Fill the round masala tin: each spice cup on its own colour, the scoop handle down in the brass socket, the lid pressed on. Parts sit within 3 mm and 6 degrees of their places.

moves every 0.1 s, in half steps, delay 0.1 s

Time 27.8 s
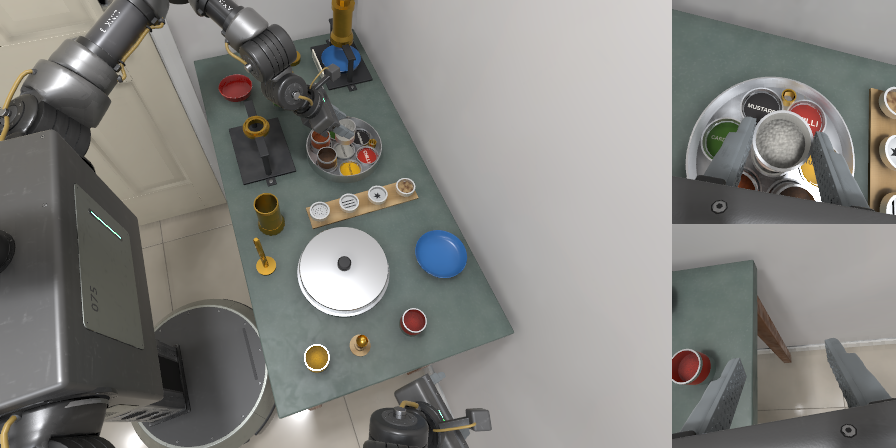C563 R550677256558577528543500410070e502624177 L507684410562575521532500405049e424604434

hold
hold
hold
L498520498
L498540498
L498556498
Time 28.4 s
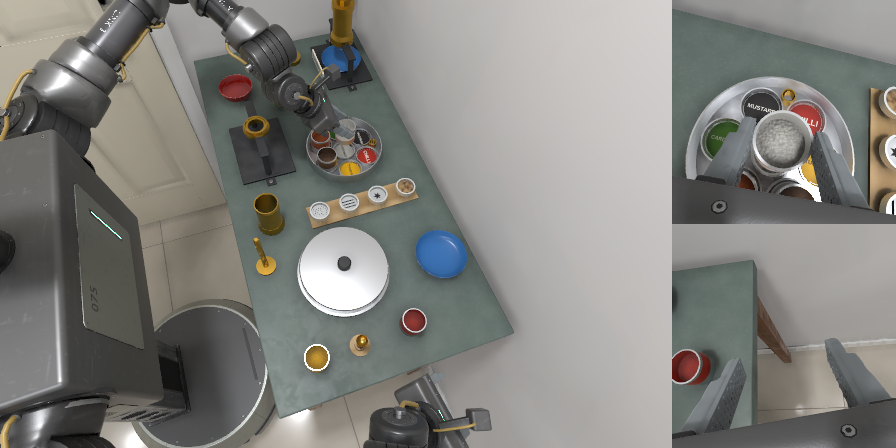C563 R550677256558577528543500410070e502624177 L507685410562575521532500405049e424604434

L500554500500500498500
L498546500
L498532500
L500520500
L500512500500500500510
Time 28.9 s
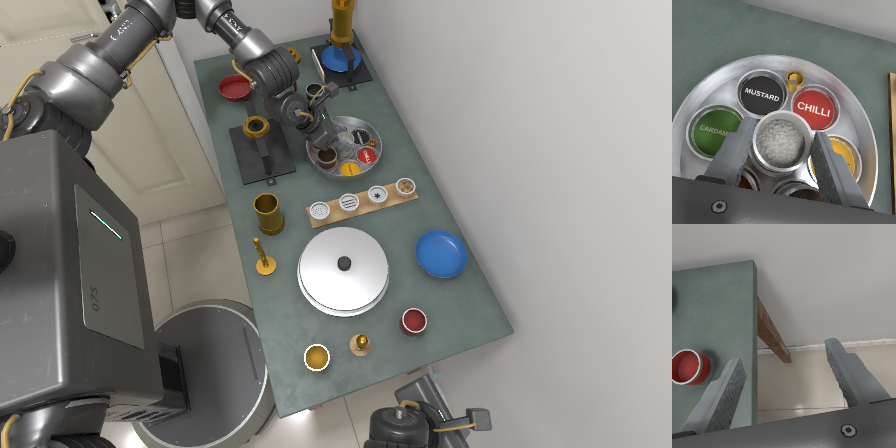C563 R550677256558577528543500410070e502624177 L507697410563575522532500405049e426613435

L500504500500500500507
hold
L500500500
hold
hold
L500480500500502500500
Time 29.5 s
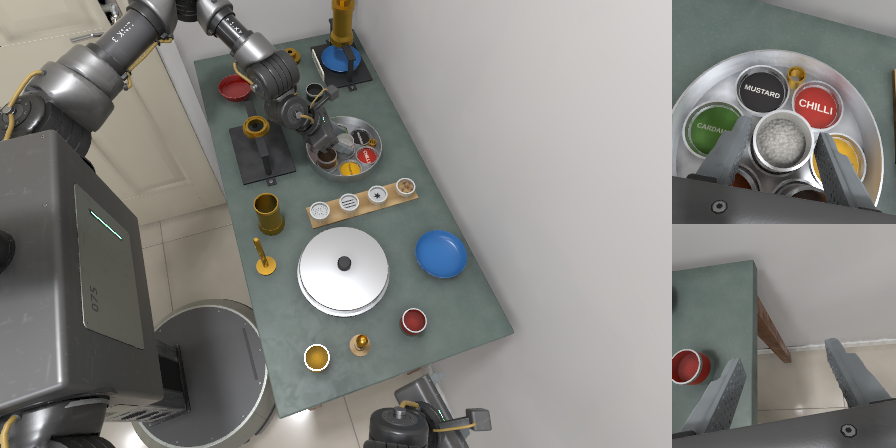C563 R550677256558577528543500410070e502624177 L507698410563575522532500405056e426614435

L501458496500504500500e492468499
L499430480500514500500e484450499
L495420457500524502503
L492428424500532502500
L488452397500532502500
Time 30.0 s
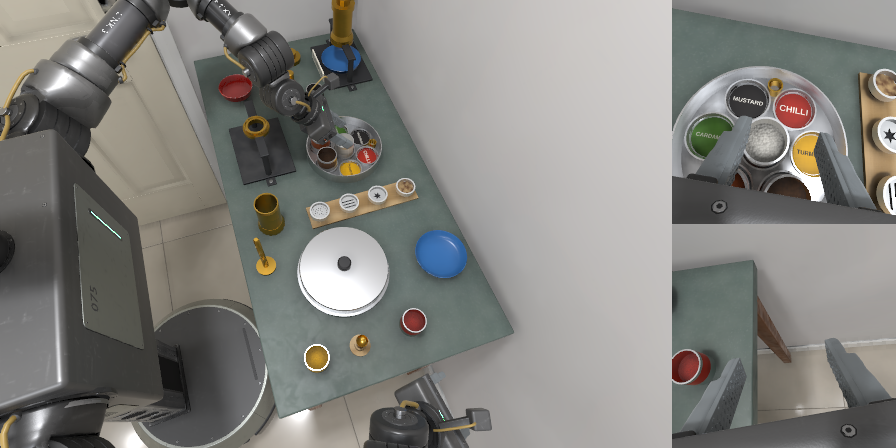C563 R550677256558577528543500410070e502623177 L507685405564575514522500402056e423606435

L487478380500530502500
L488494372500528502500e556476456
L488500372500528502500
L486500372500528500503
L484498374500528500500
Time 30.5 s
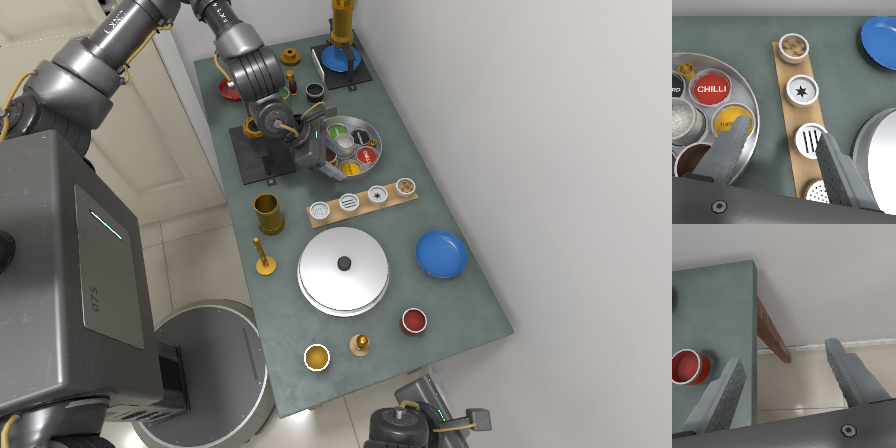C563 R550677256558577528543500410070e502624177 L504681376565576499497500400062e432599427

L484502372500526502500
L486502372500526502500e569482424
L486502372500528502500e563482423
L486498376500528500500
L484500376500528500504
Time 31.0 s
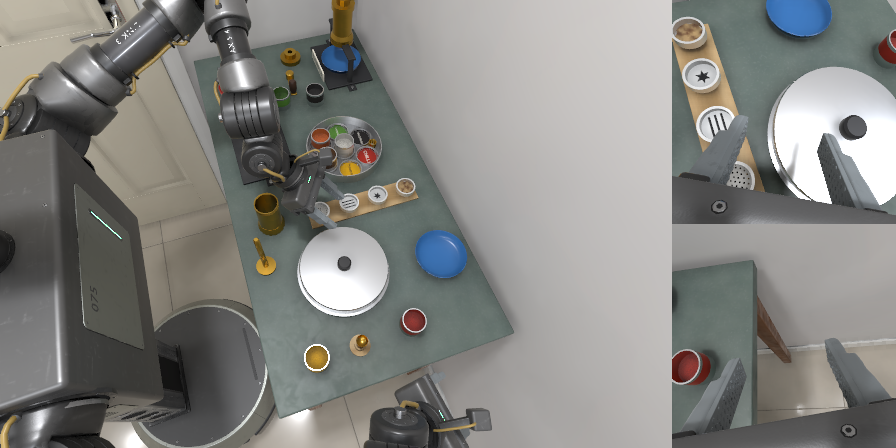C563 R550677256558577528543500410070e502623177 L501681345562577484475501403062e448596411

L482500375500526500500
L484500376500528502505
L484500376500528502500e543496412
L484500374500528502500
L482500373500526500500
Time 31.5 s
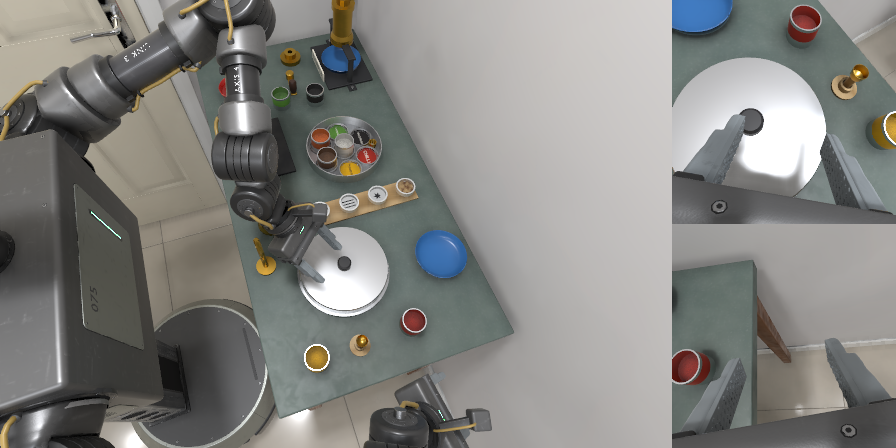C563 R550677256558577528543500410070e502623177 L498681318557577472456500410067e461595391

L484500376500526500500
L484506376500526500500
L483514378500526502503e524520413
L483534390500526502500e524540425
L486550409498522500500e522554439
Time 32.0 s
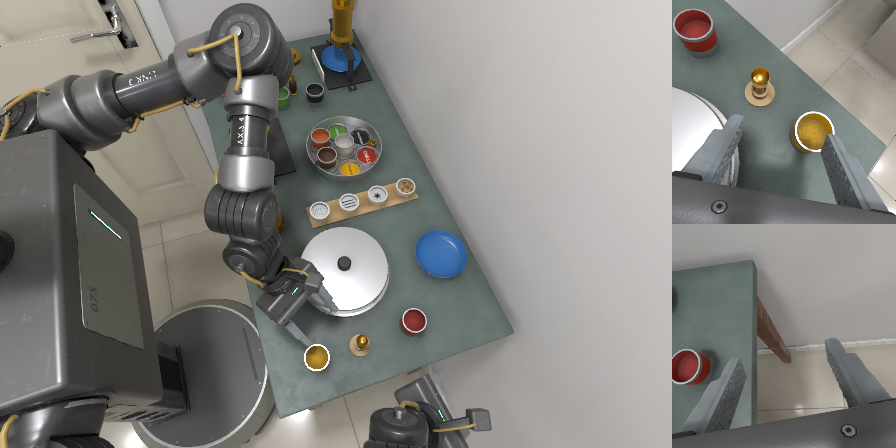C563 R550677256558577528543500410070e502623177 L493683285548578460436500423070e468597369

L491556442498514500500
L496546475
L499526496500502500500
hold
hold
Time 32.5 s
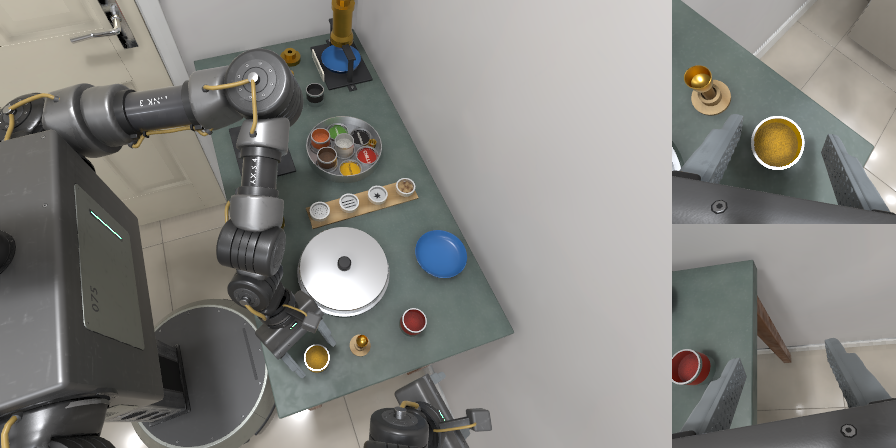C563 R550677256558577528543500410070e502624177 L492693275545578456429500429070e472608359

hold
L500512500500500500497
L502524502
L502530502
L502526502
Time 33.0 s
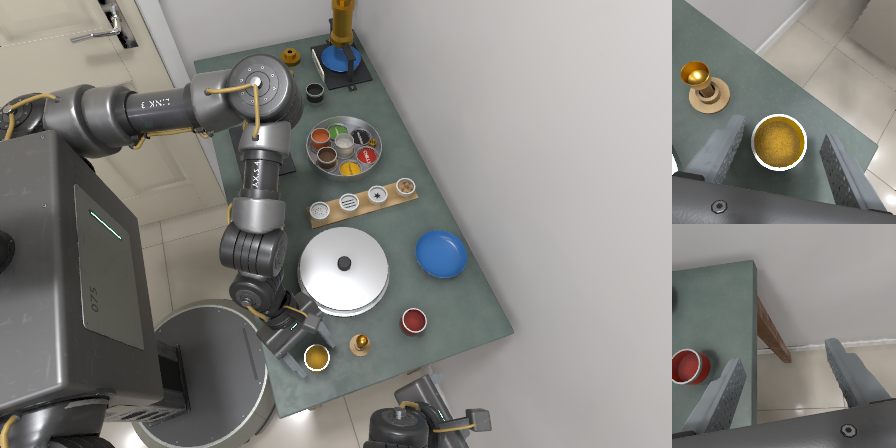C563 R550677256558577528543500410070e502624177 L492695275545578456429500429067e473610359

L500516500
hold
hold
hold
L500500502500500500476
hold
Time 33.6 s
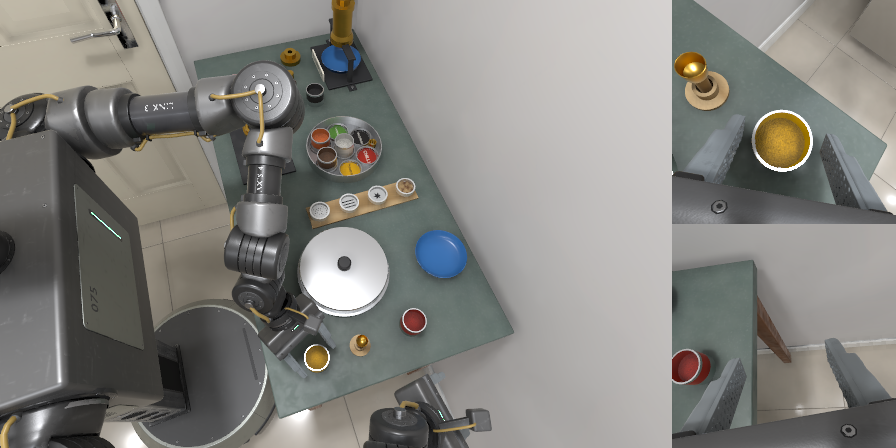C563 R550677256558577528543500410070e502624177 L492699275545578456429500429067e473613360

hold
hold
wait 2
L500488500500500500493
L500466500500498500500
L501434506500496500500
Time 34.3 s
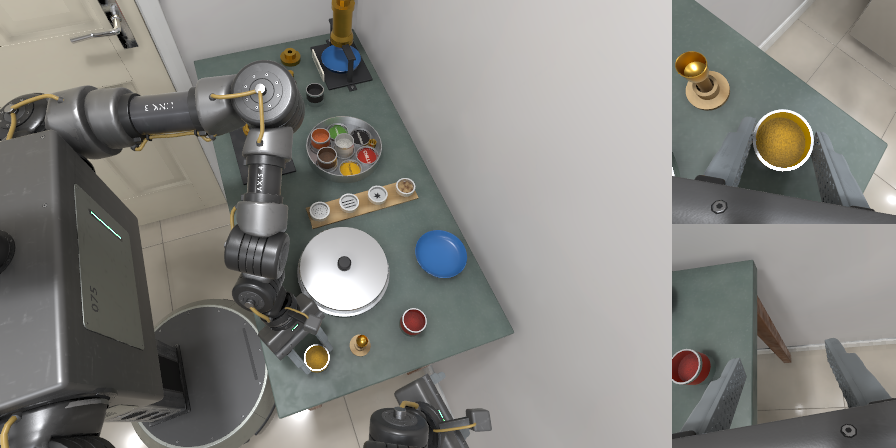C563 R550677256558577528543500410070e502624177 L492699275545578456429500429049e473613360

L503406517500492500500
L506394537500490500500e471400530
L510402564500488500500
L516424592500486500500
L518458612500486500500
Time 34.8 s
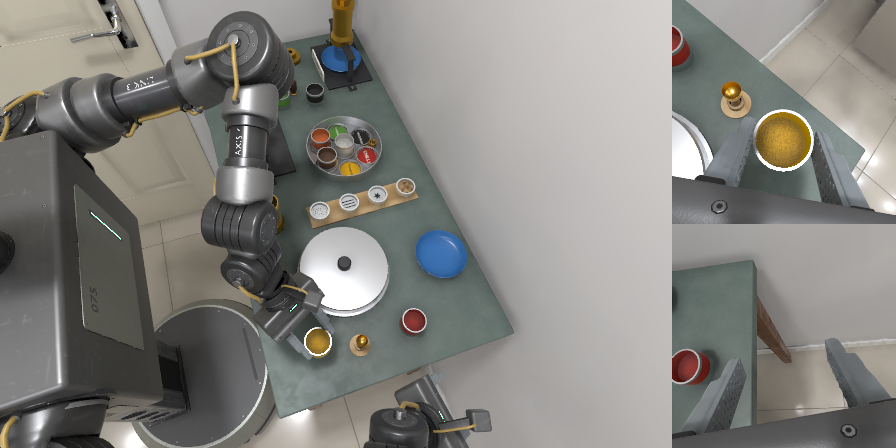C563 R550677256558577528543500410070e502624177 L494678282548578458434500425049e468595365

L521484623500488500500
L522498625500490500500
L522500627500490500500e456512621
L522500627500490500500e447510615
L520500625500490500500e442516610
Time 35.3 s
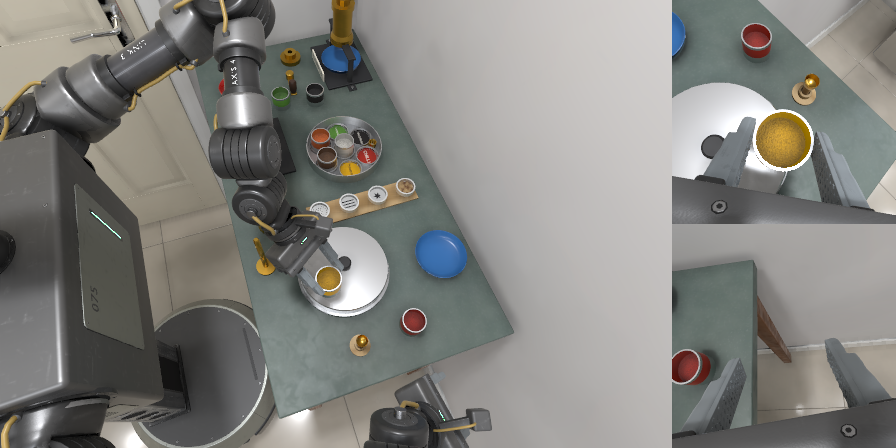C563 R550677256558577528544500410070e502624177 L498673310551577463442500419049e459592392

L520500625500490500500e436522605
L520500627500490500500e431524600
L520500627500490500500e428522592
L520498627502490500500
L520498625502490500500
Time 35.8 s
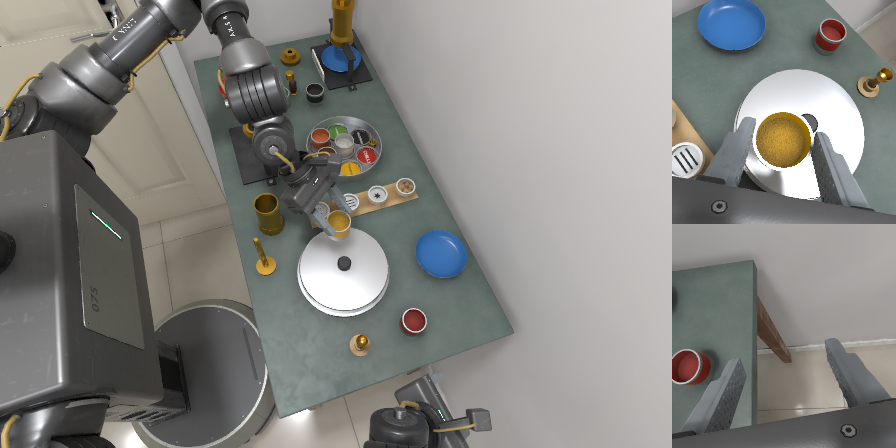C563 R550677256558577528544500410070e502624177 L503673341554577467449500414049e443597417

L520500625500490500500
L522500625500490500500
L522502627500490500500e433520550
L520506625500490500500e441520541
L519522619500490500500e450524534
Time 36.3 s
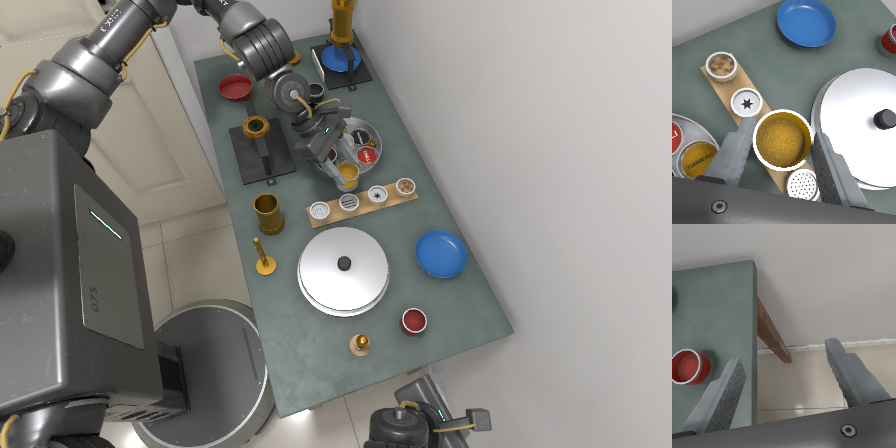C563 R550677256558577528543500410070e502624177 L508673371556578472456500410049e426603432

L517542606500492500500e465536527
L514554579500494498500e479536519
L508554548e492536511
L503538519
hold
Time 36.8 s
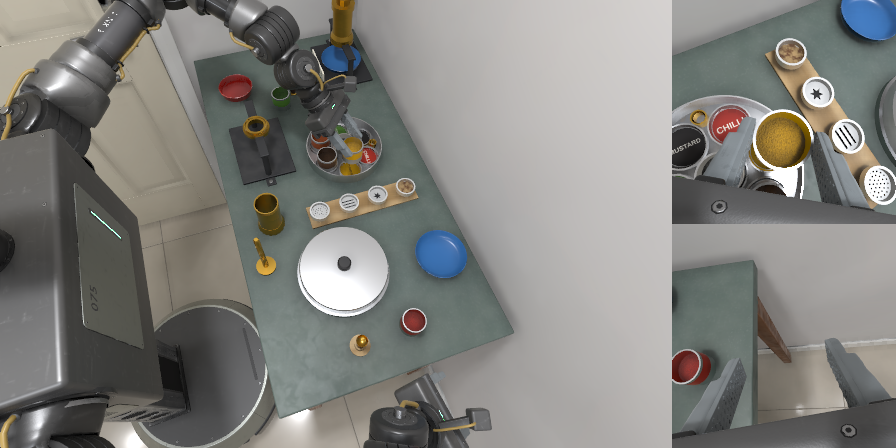C563 R550677256558577528543500410070e502623177 L511682393558577475461500408049e418610438

hold
hold
hold
L500520500
L498540500
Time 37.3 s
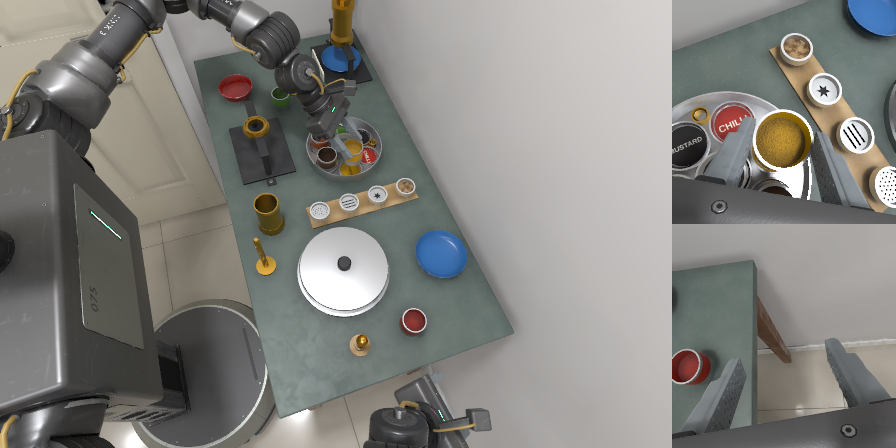C563 R550677256558577528543500410070e502624177 L511685394558577475461500408049e418612439

L498554500
L498552500
L500544500
L498534500
L500520500
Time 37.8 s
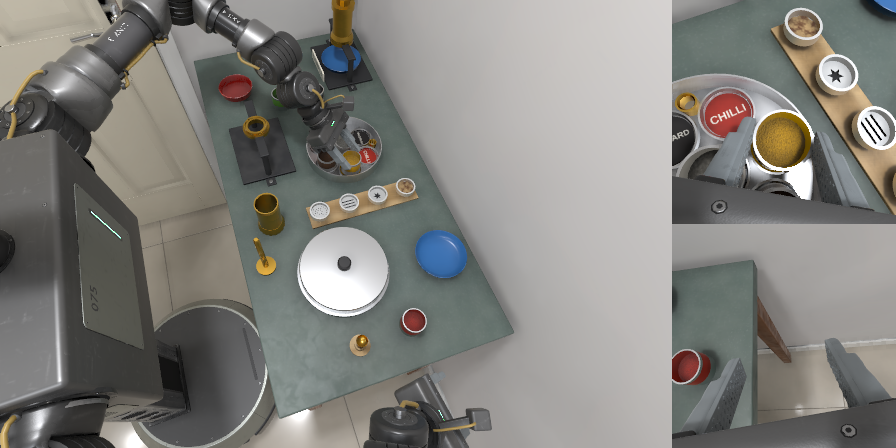C563 R550677256558577528543500410070e502624177 L511696394558577475461500408049e420618439

L498512500500500500510
L500504500500500500506
hold
L500502500
hold
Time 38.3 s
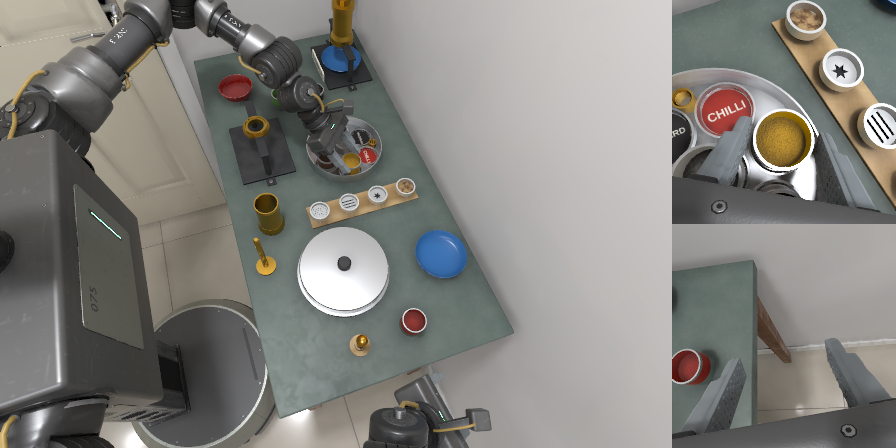C563 R550677256558577528543500410070e502624177 L511698394558577475461500408055e420620439

hold
L500480500
L501462494
L512452463500502500503e518464487
L520460428500504500500
L530474400
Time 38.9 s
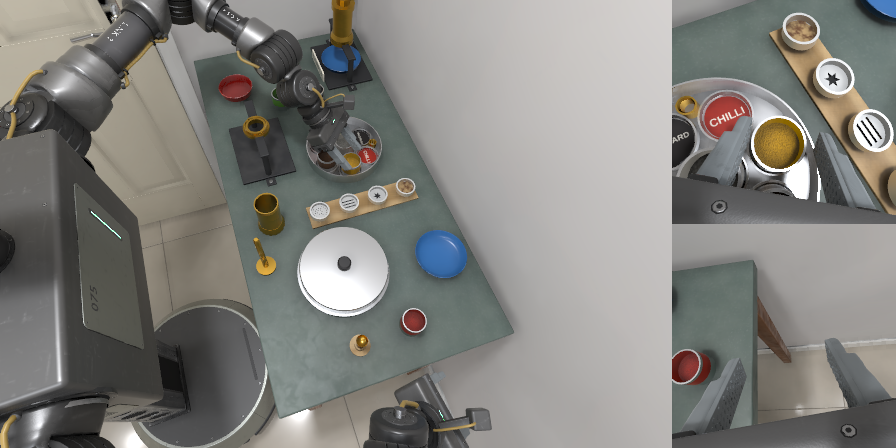C563 R550677256558577528543500410070e502624177 L512693392558577475461500408055e421617438

L534486390500504498500
L535496384
L535498386498504498504e581494438
L533500384498504500500
L535500386498504498500
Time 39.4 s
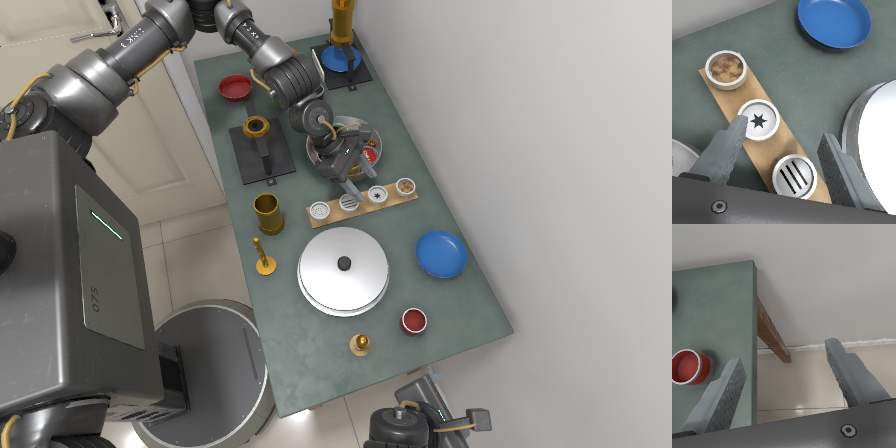C563 R550677256558577528543500410070e502624177 L520690366558577473458500409062e438614426

L533500386500504498500
L535498386500504498503
L535498384500504500500e567498412
L535500386498504498500e561498409
L533500386498504498500e555502408
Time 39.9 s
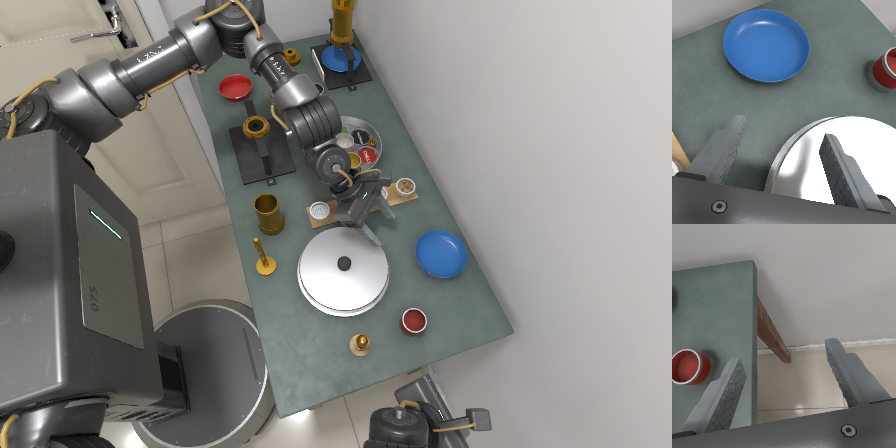C563 R550677256558577528543500410070e502623177 L528689339558576471455500411065e456614407

L533500386498504498500
L533498386500504498500
L535500386500504498504
L534504388500504498500
L531510396498504500500
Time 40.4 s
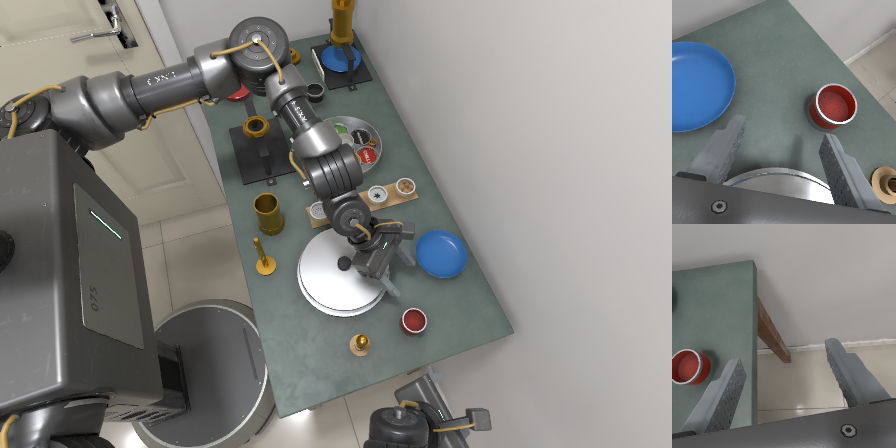C563 R550677256558577528543500410070e502623177 L536690314558575469452500412065e468616384

L523516419
L515518446498502498500
L506514477
L501506492
hold
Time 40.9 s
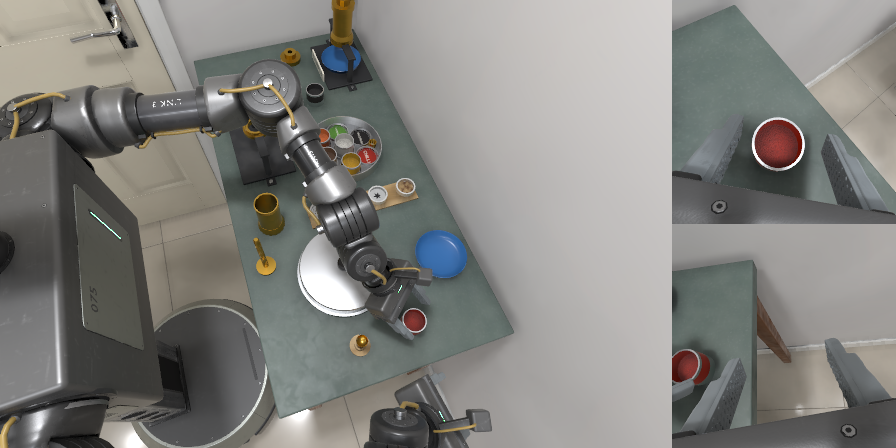C563 R550677256558577528543500410070e502623177 L542693294557575467450500414069e473620368

hold
hold
L500512502
L500522502500500500497
L501530504
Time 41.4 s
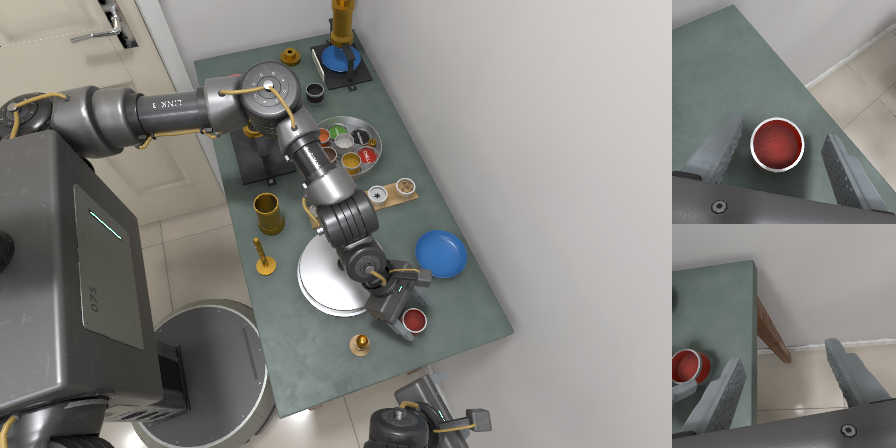C563 R550677256558577528543500410070e502623177 L542694294558574466450500413069e473621368

L502526502
L500518502
hold
hold
hold
L500500500
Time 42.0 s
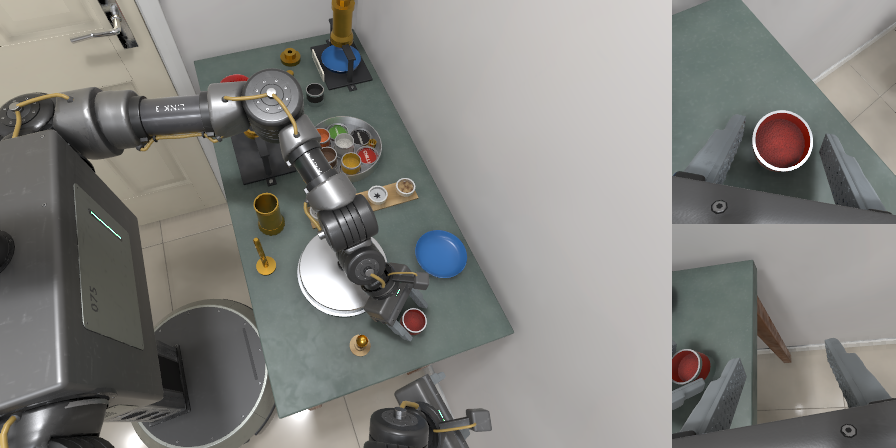C563 R550677256558577528543500410070e502623177 L542699294558574467450500413066e473625368

hold
hold
hold
L500498500500500500477
hold
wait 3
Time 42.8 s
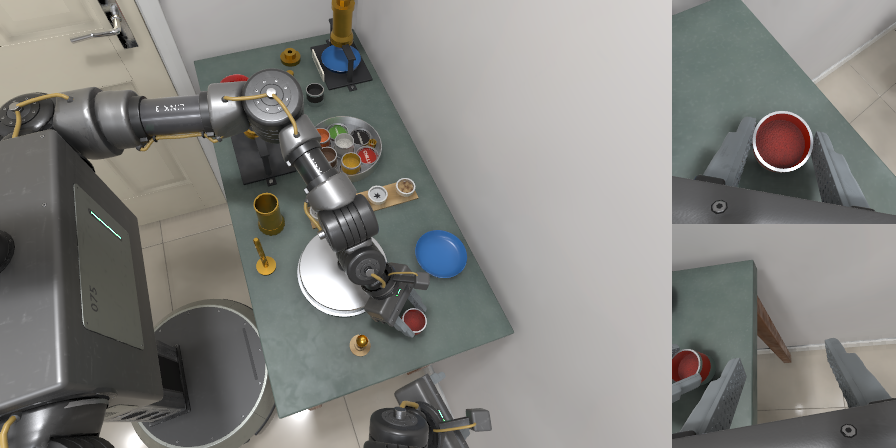C563 R550677256558577528543500410070e502623177 L543699294558575467450500413049e473624368

hold
L500490502500498500493
L500470502500496500500e498470498
L498444514500490500500
L495420534500482500504
L490420561500476500500
L487436591500474500500
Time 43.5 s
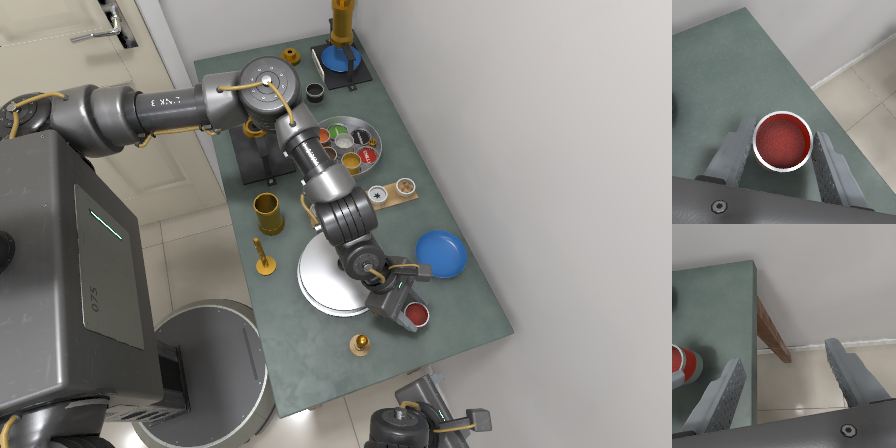C563 R550677256558577528543500410070e502623177 L542690296560574470455500411049e473617369

L484464611500474500500
L483484621500476500500
L481496618502478500500
L481500620502478500500
L479500620500478502500e463488579
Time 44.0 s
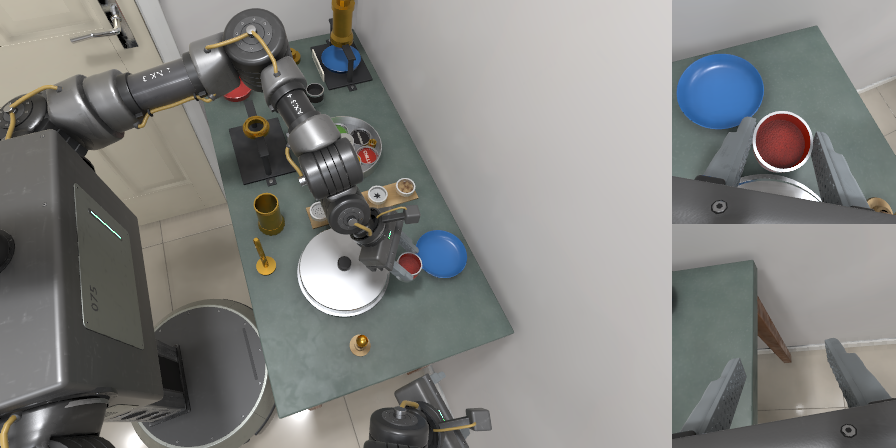C563 R550677256558577528544500410070e502624177 L538681321565574483474500403049e467610386

L479500620500480502500e462490575
L479500620500480500500e458490574
L481500620500480500500
L481500618500478500500
L481500620500478500500
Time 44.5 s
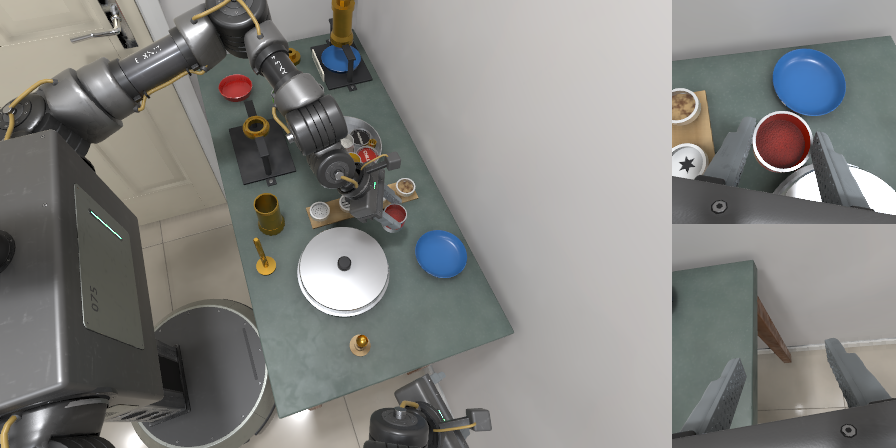C563 R550677256558577528543500410070e502624177 L534681347566574493490500401049e457608404

L479500620502478500500
L479500620502478500500
L479500620500480500500e444496558
L479500618500482500500e442498556
L479502616500484500500
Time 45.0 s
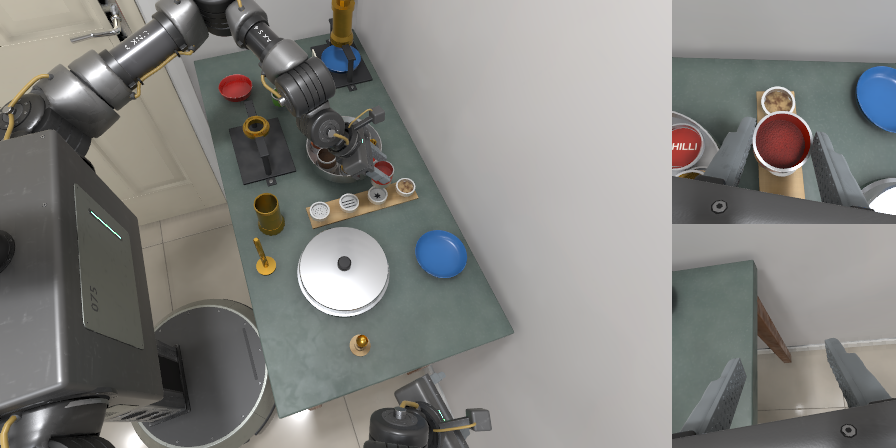C563 R550677256558577528544500410070e502624177 L528681379566575506509500400049e445609420

L479506616500482500500
L482512600500482500500
L486516573500484500500
L491516541502488500500
L497510516
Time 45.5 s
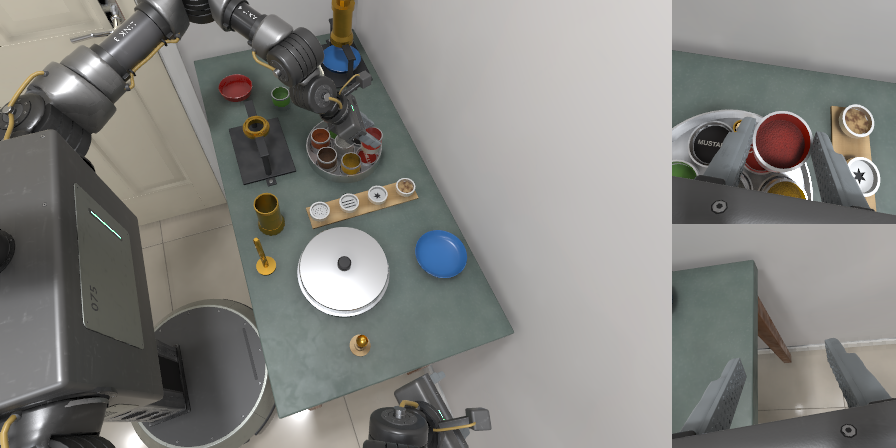C563 R550677256558577528543500410070e502624177 L523683404565575515523500403049e433611430

hold
hold
hold
L500518500
L500538500
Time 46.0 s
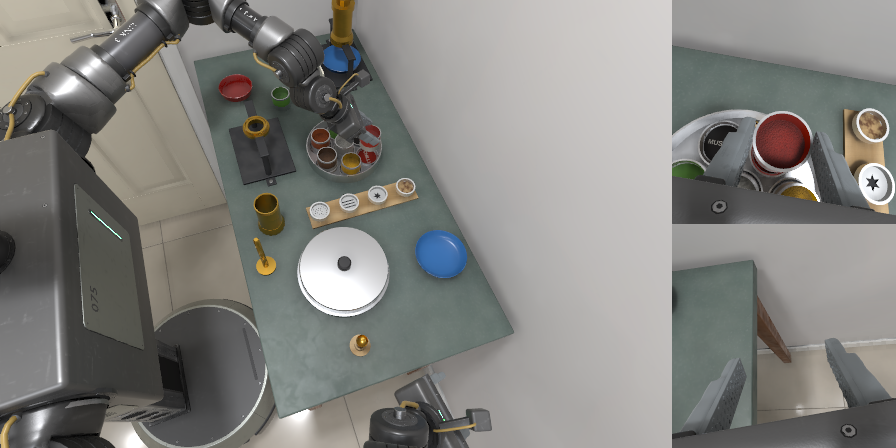C563 R550677256558577528543500410070e502624177 L523684406564575518526501403049e433612430

L498554500
L500552500
L498544502e504524501
L498532500e500516500
L498520500e502512500
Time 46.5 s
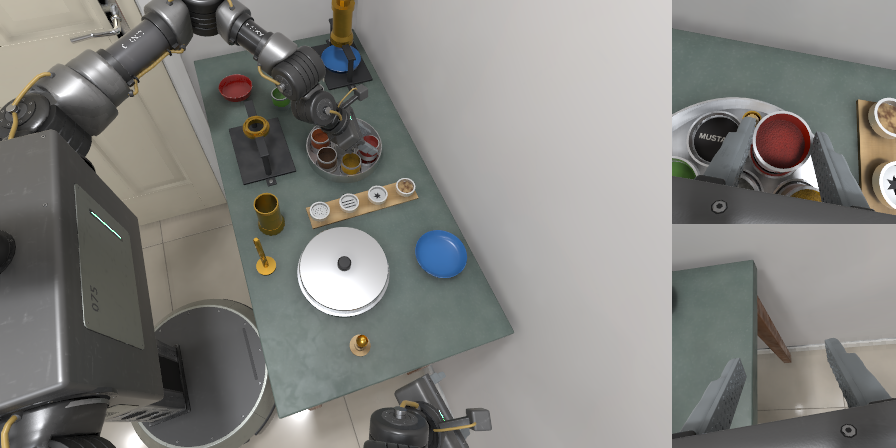C563 R550677256558577528543500410070e502624177 L523694406564575518526501403049e434619430

L500512500498500500510e502506500
L502506500498500500506e500502500
hold
hold
hold
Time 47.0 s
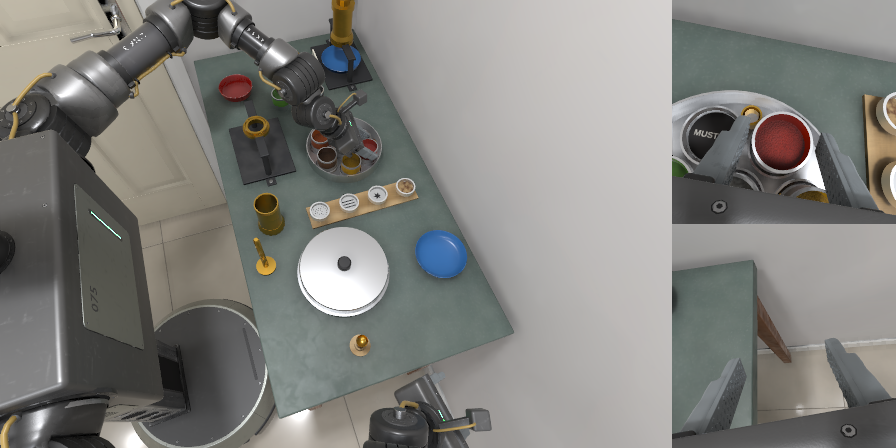C563 R550677256558577528543500410070e502624177 L523698406564575517526500403055e434620431

L498498500
hold
hold
hold
L500478500
L493460505500500502503
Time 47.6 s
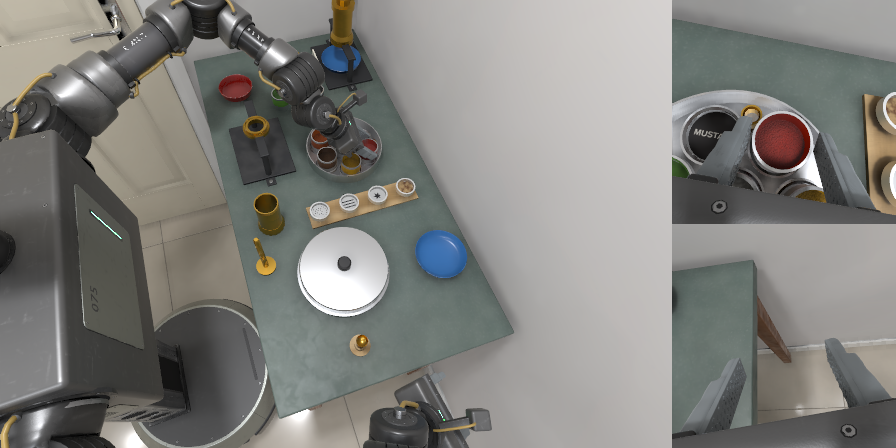C563 R550677256558577528543500410070e502624177 L523698406564575517526500403055e434620431

L468450525499502504500
L435460548499504506503
L412476569499504506500
L402490577499504506503
L400500579499504508500e385500548
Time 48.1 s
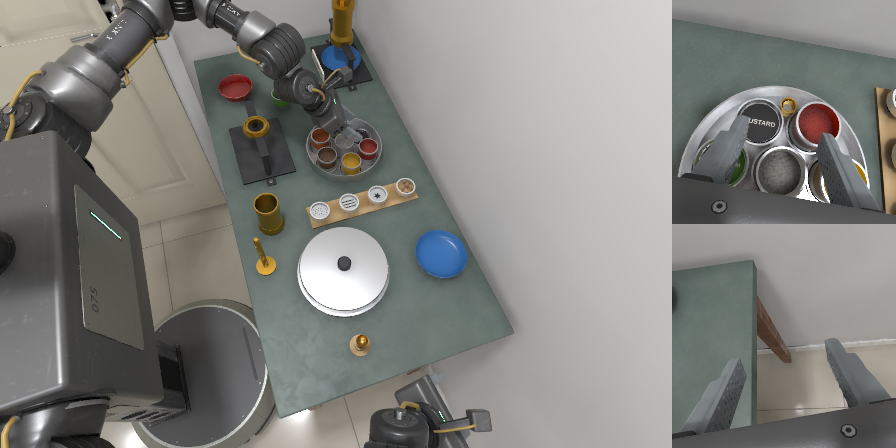C563 R550677256558577528544500410070e502624177 L510689415562577515524500403063e422615437

L402500577499504508500e384500540
L402500577499504508500
L402500577499504506504
L398502579499504506500
L400504579497504506500
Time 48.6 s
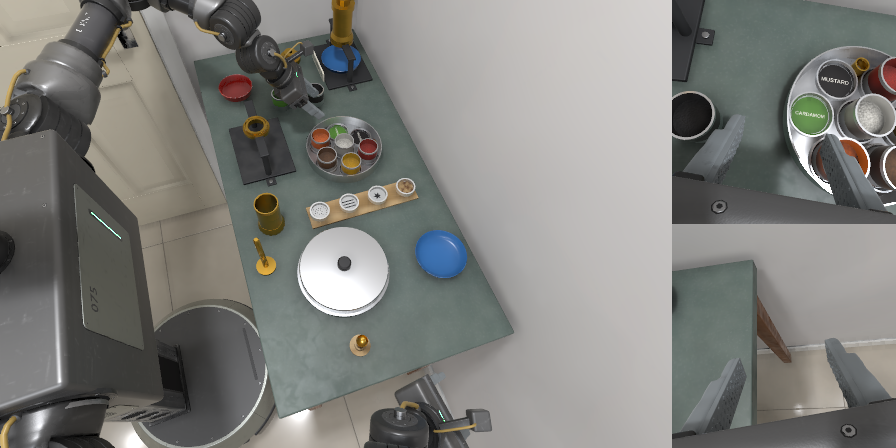C563 R550677256558577528544500410070e502624177 L487689434558580512520500402067e394616447

L402506577497504508500
L407510574499504508503
L428516557
L452522537499502504500
L477518519
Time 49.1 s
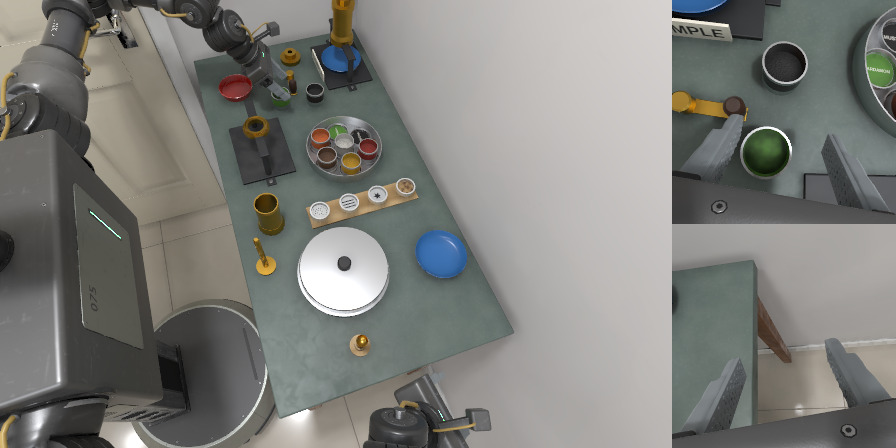C563 R550677256558577528544500410070e502624177 L467691449555583510517500401070e368622447

hold
hold
hold
hold
L500510500500500500497
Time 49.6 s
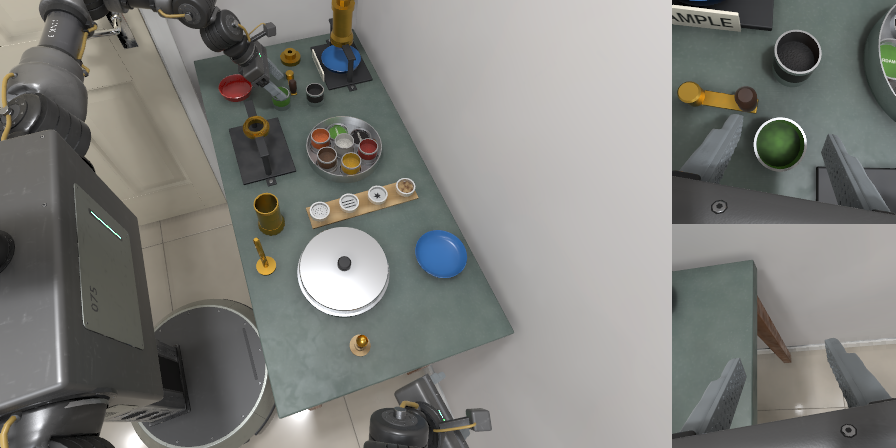C563 R550677256558577528543500410070e502624177 L464693452554584509517500401070e366624447

L500522500500500500496
L498530498
L498528498
hold
L500508500
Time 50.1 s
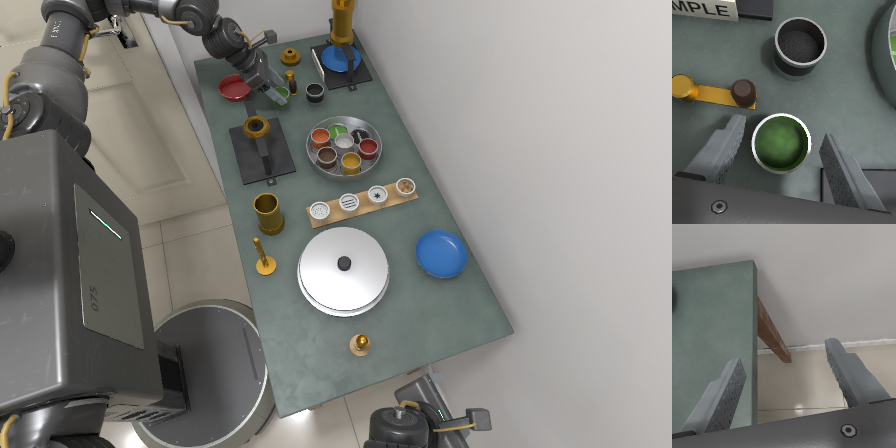C563 R550677256558577528543500410070e502624177 L464699451554584509517500401066e366625447

L500500500
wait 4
L500500500500500500477
hold
hold
hold
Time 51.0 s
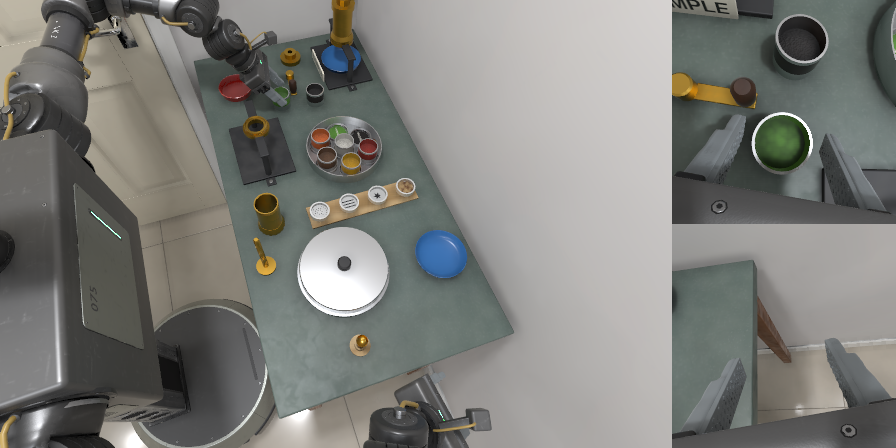C563 R550677256558577528543500410070e502624177 L464699451554584509517500401065e367625447

hold
hold
L500490500500498500500
L502470500500494500493
L509444497500484500504
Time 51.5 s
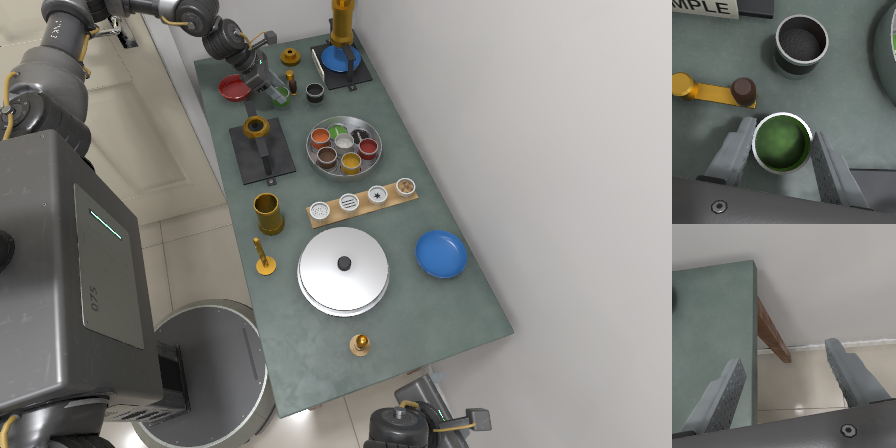C563 R550677256558577528543500410070e502624177 L464698451554584509518500402049e367625447

L520424489500474500500e528466501
L539422474500468500500e564454502
L561434461502464502500
L577460450502464502500
L588482445500466500500
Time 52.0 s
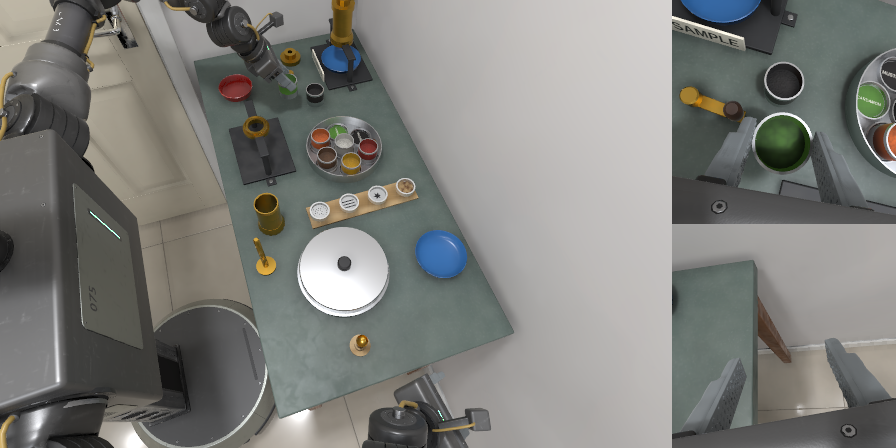C563 R550677256558577528543500410070e502623177 L472682446550584522540500408049e376617448

L590494442500470500500
L591498440500474500500
L591502438500476500500e644468450
L589506439500474500500e637476441
L573512449500474500500e617484442
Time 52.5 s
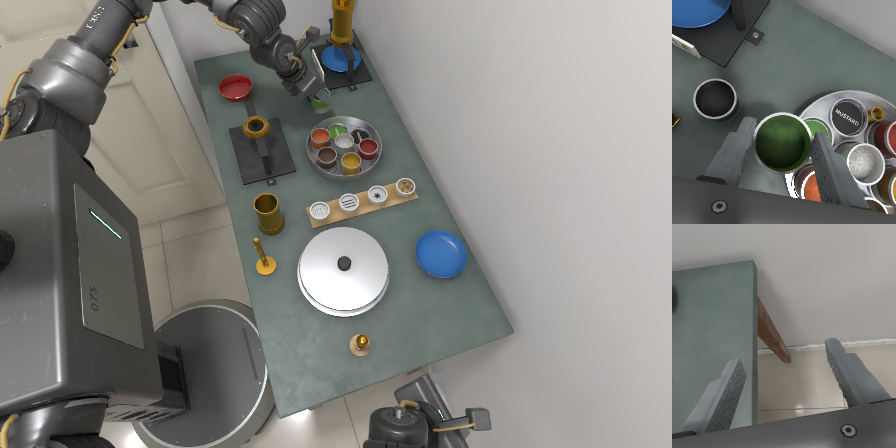C563 R550677256558577528543500410070e502623177 L494681433543584533560500420049e411607441

L550518464500476500500
L527516482500484498500
L511508494500492498500
hold
hold
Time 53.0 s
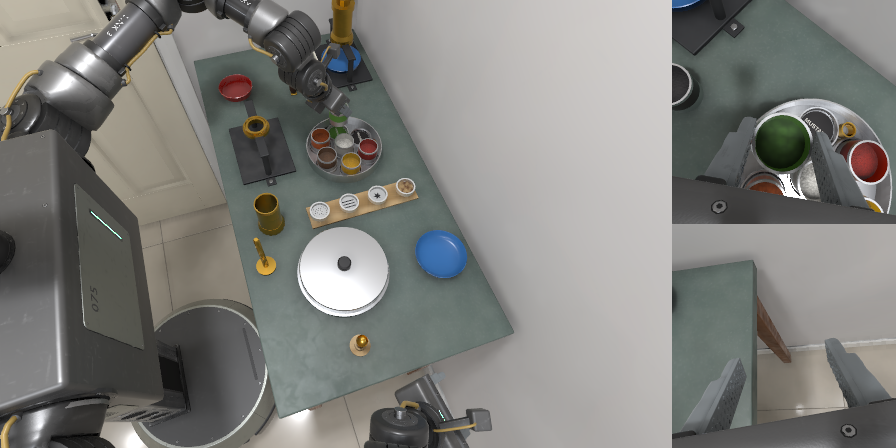C563 R550677256558577528543500410070e502624177 L503684426539584539571500430049e430606431

hold
L498518500
L498538500
L498554502
L500554502
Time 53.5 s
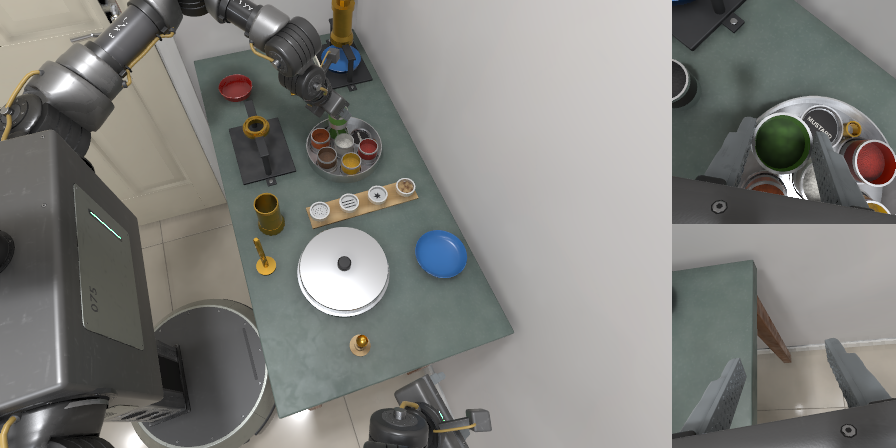C563 R550677256558577528543500410070e502624177 L503689426538584539571500430049e430608431

L500546500
L498534498
L498520498
L500510500500500500510
L500506502500500500507
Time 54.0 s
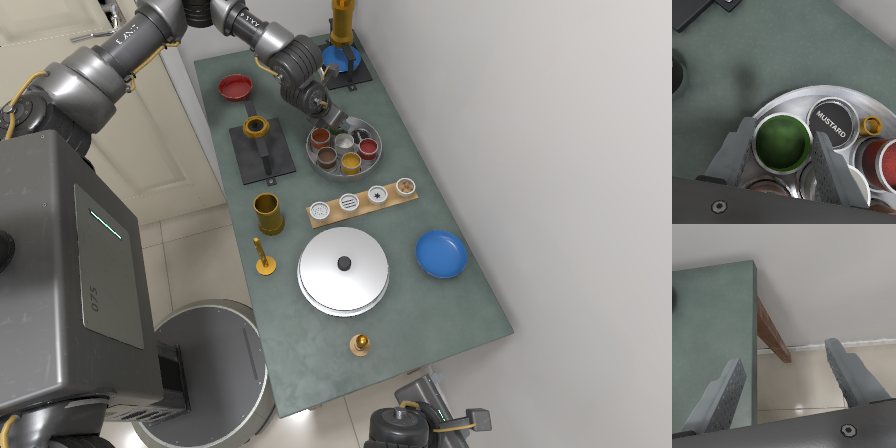C563 R550677256558577528543500410070e502624177 L503698426539584539571500430049e432614432

hold
hold
hold
hold
L500482500
L498466500500504500503
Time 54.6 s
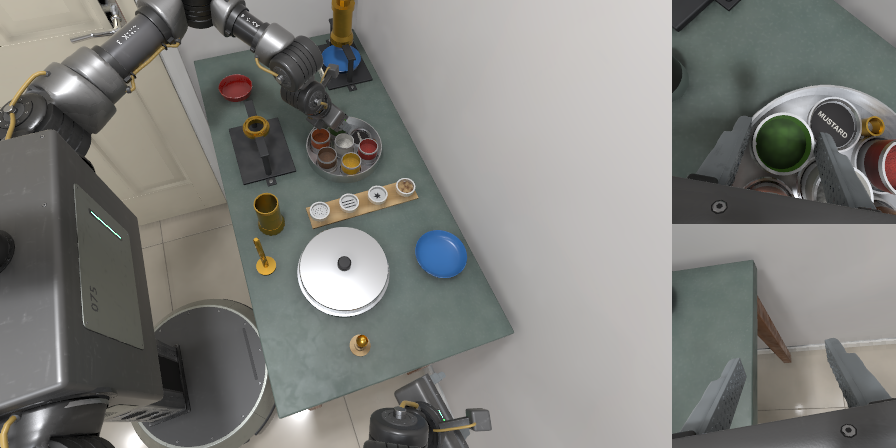C563 R550677256558577528543500410070e502624177 L503698426539584539571500430056e432615432

L494456509500516500500
L488464524500528498507e440482533
L476474551500534498500
L462484573500536498500
L451494589500534498500
